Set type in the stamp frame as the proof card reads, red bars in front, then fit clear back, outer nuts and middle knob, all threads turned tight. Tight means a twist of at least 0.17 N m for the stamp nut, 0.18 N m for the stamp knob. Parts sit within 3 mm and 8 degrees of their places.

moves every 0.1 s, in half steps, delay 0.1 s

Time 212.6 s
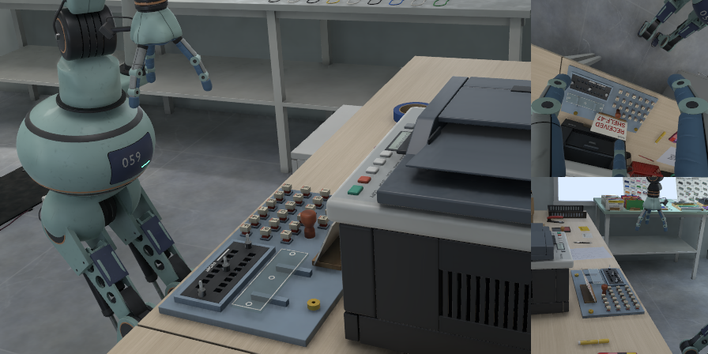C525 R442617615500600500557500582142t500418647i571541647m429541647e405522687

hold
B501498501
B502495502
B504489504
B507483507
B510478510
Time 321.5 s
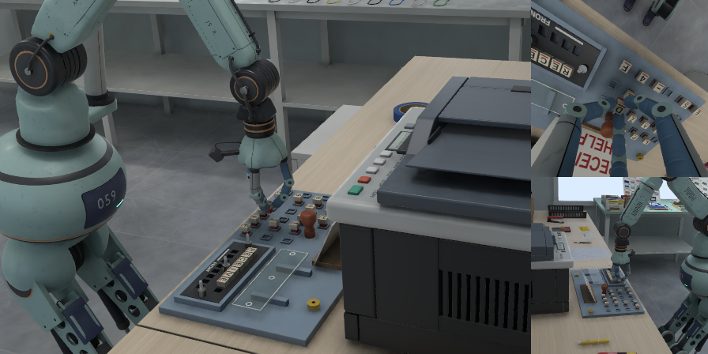C525 R484680610501600503543497590016t500486646i514508647m485507647e438545628

R456502407500500500500m508498496
R456500407m509497496
R459500406m508497497
R458500407500500500500
R457502409t500504498i491498496m509497496
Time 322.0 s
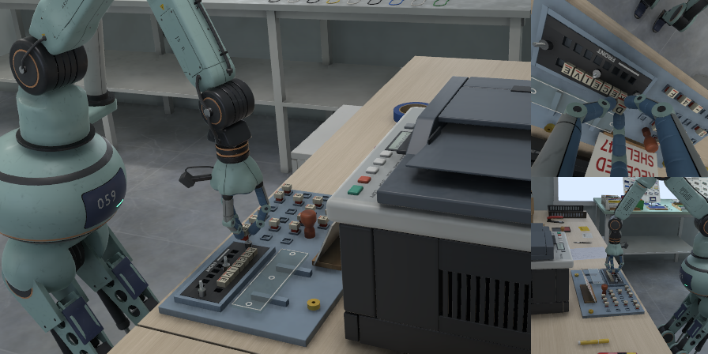C525 R472680584501600503543497590016t500486646i514508647m485508647e432547615

R460508408t500503498i492498497
R463518415
R471530438
R483538465t500503499
R494532485
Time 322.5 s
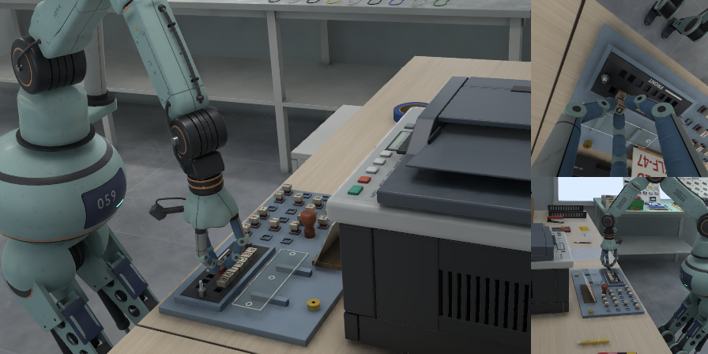C525 R462684562501600504543496590016t500486646i514508647m485508647e428553602

R500520496
R500508500
R500502500
hold
hold
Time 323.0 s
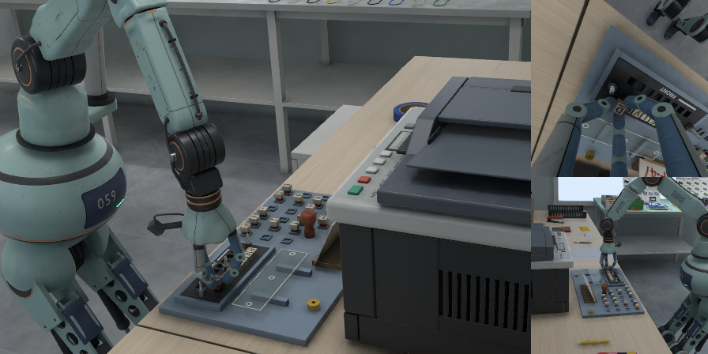C525 R461689560501600503543497590016t500486646i514508647m485508647e429557600

hold
R500500500502498501500
R500500500503496502500
R499504497503496502500
R498508499
R500510500
R500510500
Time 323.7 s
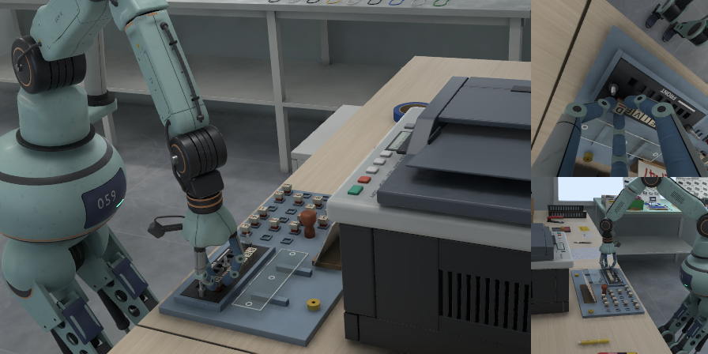C525 R461690560500600505541495591016t500486646i514508647m485508647e430558599

R500506500
Ri491497496
R500502500t500502499i492498496
hold
Rm508498496
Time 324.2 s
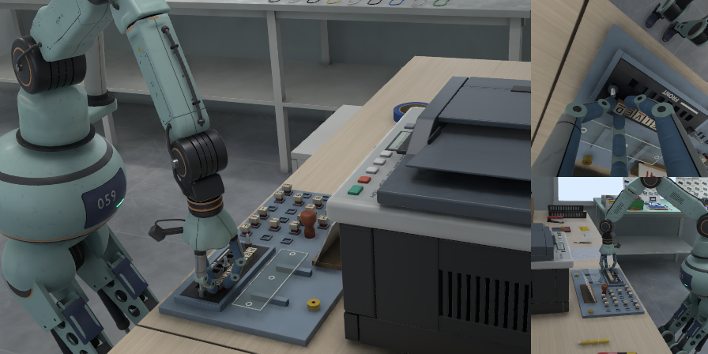C525 R461691560500600505541495591016t500486646i514508647m485508647e430559598

Ri492498497
Rt500501500i496499499m504499499
R500498500t500500501i500500501m500500501
Rt500498500i502501500m498501500
Rt500496499i503502499m497502499
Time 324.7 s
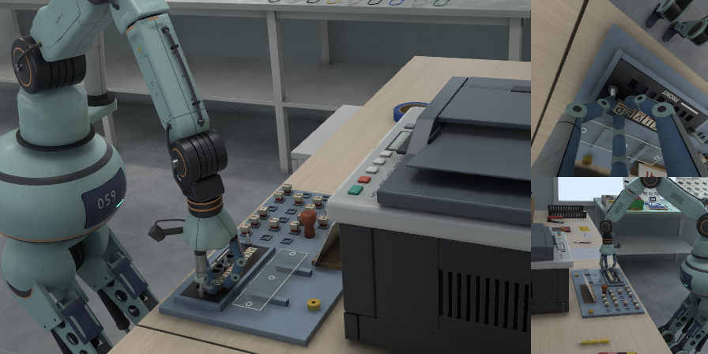C525 R461691560500600505541495591018t500486647i515509647m484508647e430559598

Rt500495499i503502499m497502499
Rt500496500
Rt500497500m499501500
hold
Rt500499500m501500500
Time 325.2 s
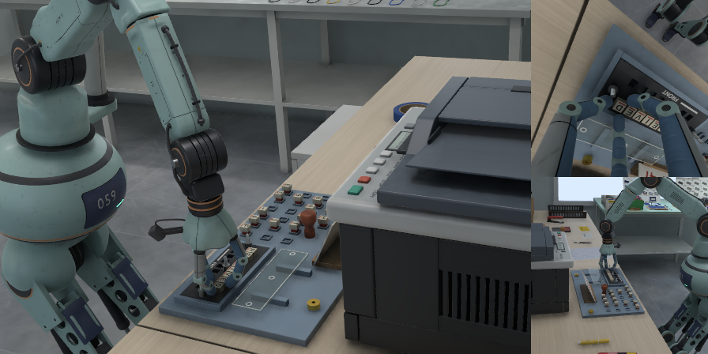C525 R461691560500600505541495591027t500479646i519511647m481511646e430559599

R500496500t500499501
R500488500
R501476503
R505466516
R512462539
R521470565
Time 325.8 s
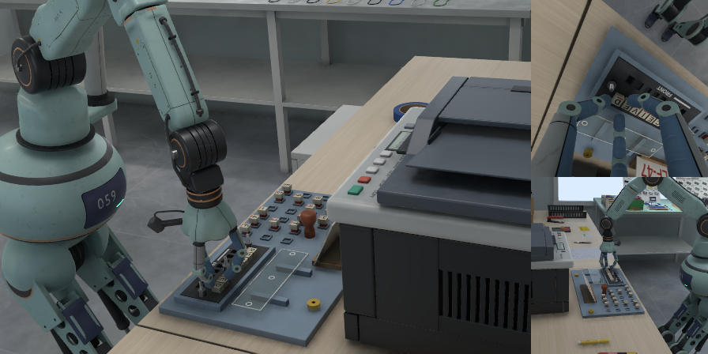C525 R461686561500600505541495591027t500478647i519511647m481510646e429555601

R527484586
R530496597500502500500
R533502601
R533504601500500500500
R534504599500500500500
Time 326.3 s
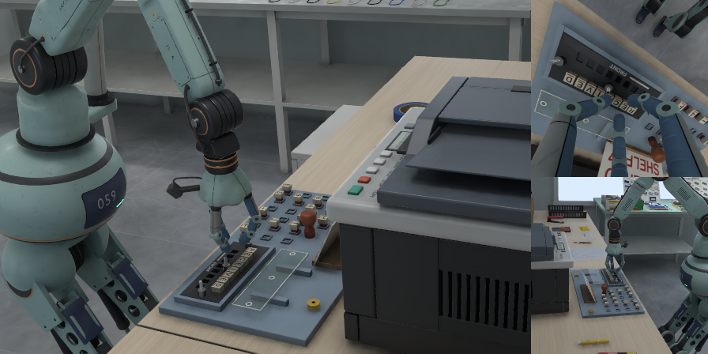C525 R469682584500600504542496591027t500478647i519511647m481510646e432548614

R532504598
R533504601498502499500
R533504601
R533504601
R533504601
